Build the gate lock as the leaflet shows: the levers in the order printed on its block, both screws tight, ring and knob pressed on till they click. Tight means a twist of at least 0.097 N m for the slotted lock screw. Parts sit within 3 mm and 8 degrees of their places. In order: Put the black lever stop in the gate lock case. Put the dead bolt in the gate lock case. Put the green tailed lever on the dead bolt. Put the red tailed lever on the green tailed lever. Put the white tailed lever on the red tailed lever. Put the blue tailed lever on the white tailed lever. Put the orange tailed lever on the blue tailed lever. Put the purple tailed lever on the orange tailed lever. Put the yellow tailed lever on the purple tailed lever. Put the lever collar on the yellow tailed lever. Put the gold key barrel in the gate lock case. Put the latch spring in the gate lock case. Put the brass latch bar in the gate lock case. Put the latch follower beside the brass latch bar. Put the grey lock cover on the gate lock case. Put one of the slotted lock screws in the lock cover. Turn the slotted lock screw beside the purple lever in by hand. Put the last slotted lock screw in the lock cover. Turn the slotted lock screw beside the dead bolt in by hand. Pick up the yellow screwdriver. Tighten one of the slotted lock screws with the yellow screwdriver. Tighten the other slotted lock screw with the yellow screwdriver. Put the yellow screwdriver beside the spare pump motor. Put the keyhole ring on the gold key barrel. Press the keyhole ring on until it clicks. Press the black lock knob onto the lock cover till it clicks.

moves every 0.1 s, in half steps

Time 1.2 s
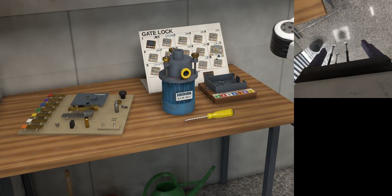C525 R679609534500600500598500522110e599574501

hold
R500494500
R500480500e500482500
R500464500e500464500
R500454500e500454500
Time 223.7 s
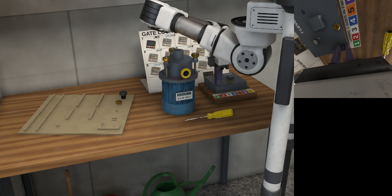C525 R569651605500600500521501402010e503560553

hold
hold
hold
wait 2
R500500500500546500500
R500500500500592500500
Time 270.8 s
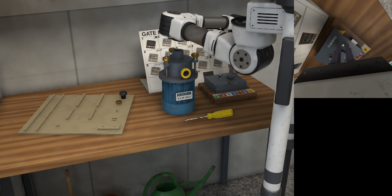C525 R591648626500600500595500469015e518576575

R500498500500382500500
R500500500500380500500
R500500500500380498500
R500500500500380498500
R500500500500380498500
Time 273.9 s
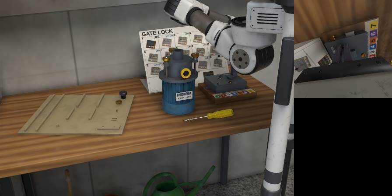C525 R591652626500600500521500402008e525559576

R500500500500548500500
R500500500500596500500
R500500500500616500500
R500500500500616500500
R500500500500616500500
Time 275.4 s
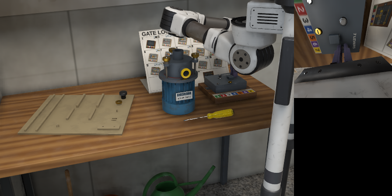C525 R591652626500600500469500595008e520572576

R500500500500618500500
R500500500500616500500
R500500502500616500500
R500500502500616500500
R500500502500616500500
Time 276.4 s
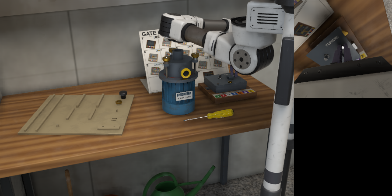C525 R591652626500600500596500473008e519578576

R500500502500610500510
R500500502502570500507
hold
hold
R500500500
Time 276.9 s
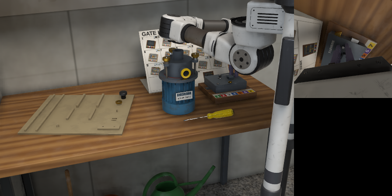C525 R591652627501600500577500436015e518579576

R500500500500500500500
R500498500500498500500
R500484500500484500500
R500474500500464500500
R500480498500430500500
R500492498498398500500
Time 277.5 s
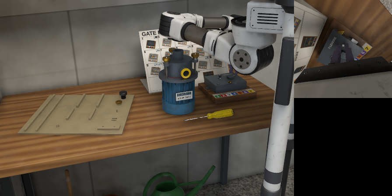C525 R591648626500600501592500460015e518576575

R500498500498384500500
R500500502500380500500
R500500500500380500500
R500500498500380498500
R500500500500380498500
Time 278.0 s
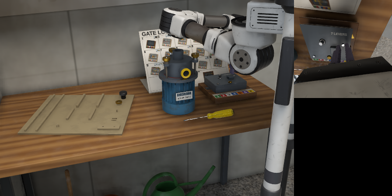C525 R591648626500600500577500563015e519573575

R500500500500380500500
R500500500500380500500
R500500500500380498500
R500500500500380498500
R500500500500380500500
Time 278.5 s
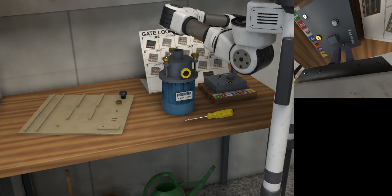C525 R591648626500600500477500597015e520569575

R500500500500380500500
R500500500500380500500
R500500500500380500500
R500500500500380498500
R500500500500380498500
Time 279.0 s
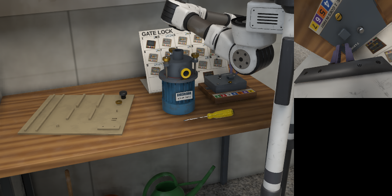C525 R591648626500600500403500523015e522564575

R500500500500380500500
R500500500500380500500
R500500500500380500500
R500500500500380498500e504492500
R500498500500380498500e500502500
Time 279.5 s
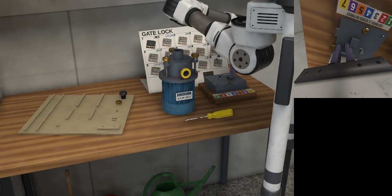C525 R591648626500600500437500423015e524560575

R500500500500380500500
R500502500500386500500
R500514500500414500500
R500526500498446500485
R500520500500476500500
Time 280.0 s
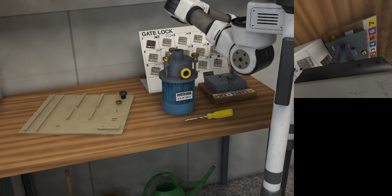C525 R591651626500600500518500402015e525558575

hold
R500500500500500500500
hold
hold
hold
hold
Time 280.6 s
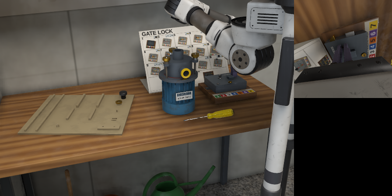C525 R591651626500600500521500402008e526558576

R500500500500548500500
R500500500500596500500
R500500500500614500500
R500500500500616500500
R500500500500616500500
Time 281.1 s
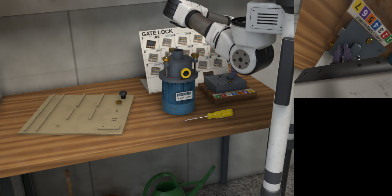C525 R591652626500600500447500415008e523563576

R500500500500616500500
R500500500500616500500
R500500500500616500500
R500500500500616500500
R500500500500616500500
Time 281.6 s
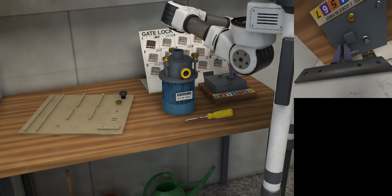C525 R591652626500600500400500506008e521568576

R500500500500618500500
R500500500500618500500
R500500500500616500500
R500500500500616500500
R500500500500616500500
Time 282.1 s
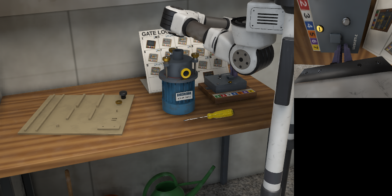C525 R591652626500600500459500591008e520572576

R500500500500616500500
R500500500500616500500
R498500500500616500500
R500500502502618500500
R500500502502618500500
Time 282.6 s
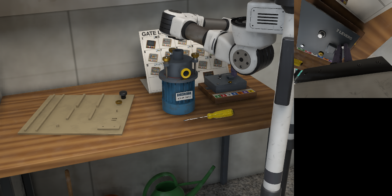C525 R591652626500600500561500579008e519575576

R500500502500616500500
R500500502500616502500
R500500502502616502500
R500500502502616500500
R500500500500616500500
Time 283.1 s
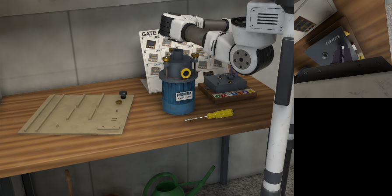C525 R591652626500600500599500484008e519578576

R500500500500610500510
R500500502502570500507
hold
R500500502500504500500
hold
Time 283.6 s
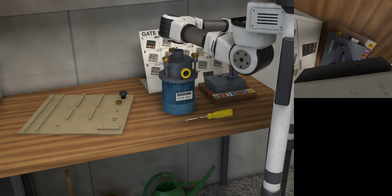C525 R591652627501600500577500436015e518579576

hold
R500498498500496500500
R500486498500484500500
R500474500500464500500
R500478500500430500500
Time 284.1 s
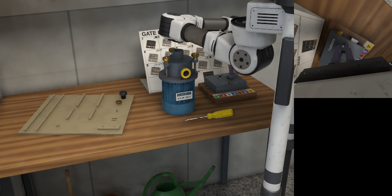C525 R591649627501600500585500447015e518577575

R500492500500398500500
R500500500500384500500
R500500500500380500500
R500500500500380500500
R500500500500380498500
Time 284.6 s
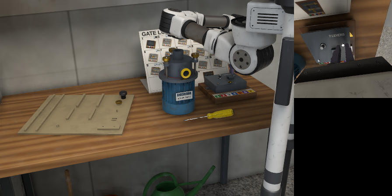C525 R591648627500600501589500545015e519573575

R500500500500380498500
R500500500500380498500
R500500500500380498500
R500500500498380500500
R500500500498380500500
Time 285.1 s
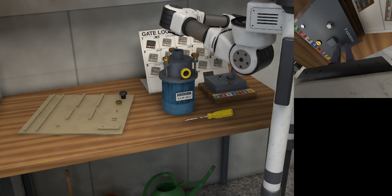C525 R591648626500600500499500600015e520570575

R500500500500380500500
R500500500500380500500
R500500500500380498500
R500500500500380500500e506474497
R500500500500380500500
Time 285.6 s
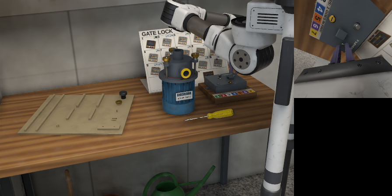C525 R591648627500600500410500543015e522565575

R500500500500380500500
R500500500500380500500
R500500500500380500500
R500500500500380500500
R500498500500380500500e498502498
